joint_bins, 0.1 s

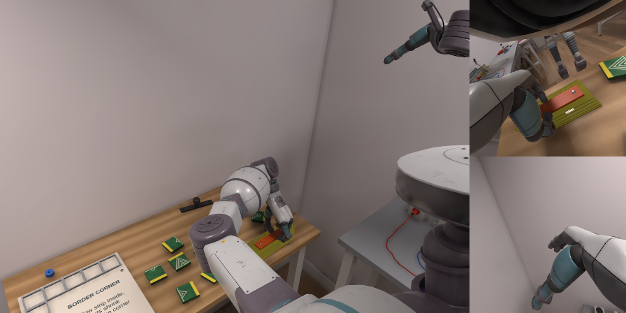R joints 32 118 22 126 63 -84 130, 574 -473 684, 79 -3 -61, 17 -95 27, 119, tips 21 -14 152, 30 130 154, 6 130 155. L joints 90 0 -82 56 103 -103 -112, 658 -151 16, -2 4 -100, 98 17 -1, 14, tips 24 -34 133, 26 -81 135, 8 -56 79. Torso joints 508. Base. Camera -48 459 911, 73 -44 -52, -50 -87 3

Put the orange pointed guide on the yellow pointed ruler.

128 128 128 128 128 128 128 255 128 128 128 128 128 128 128 128 128 128 128 128 127 128 128 127 0 128 128 128 128 128 128 128 128 128 128 128 128 128
